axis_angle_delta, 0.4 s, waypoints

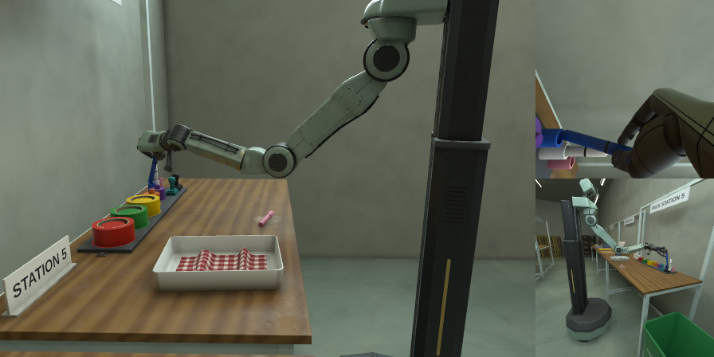R 906 -63 1008, 39 -77 -50, 91 26 31, 2, tips 20 41 148, 22 70 151, 8 54 76, -13 51 68. Base. Camera -5 1141 1246, 34 -91 -22, -94 -35 1

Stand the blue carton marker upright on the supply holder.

position: -0.3 -0.1 -0.3; gripper: 0.1; thumb: 0.2 1.4 -0.4; index: 0.2 -1.5 -0.5; middle: 0.0 0.0 0.0; ring: 0.0 -0.1 0.0
base: 0.0 0.0 0.0
